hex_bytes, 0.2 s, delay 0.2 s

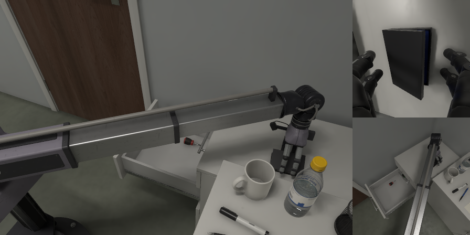R 367 852 608, -8 97 -23, 33 24 91, 109, tips 18 -65 147, 18 60 148, -18 60 148, -18 -60 148. Camera 1485, -3 71 70, 100 4 0

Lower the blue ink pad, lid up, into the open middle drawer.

7FD7F281975E80680049280083F7F8800800800800800800800800800
